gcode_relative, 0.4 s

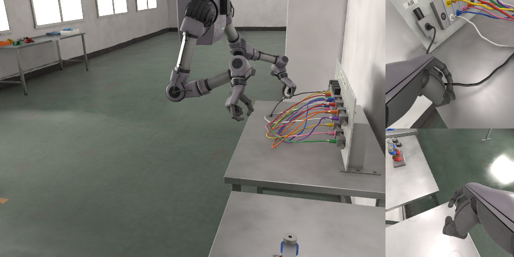R 267 -391 217, 53 -9 -84, -64 -69 -33, 12, tips 15 28 108, 23 65 109, 5 43 74, -11 40 66, -27 38 60. L 398 535 38, -10 -20 -98, -90 43 0, 0, tips 16 -38 108, 21 -51 109, 5 -45 63, -12 -43 56, -28 -40 51. Base. Camera 460 -1792 710, -27 90 -35, 96 27 -4

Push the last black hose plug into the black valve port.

T2 G91 G1 X10.6 Y22.0 Z-6.0
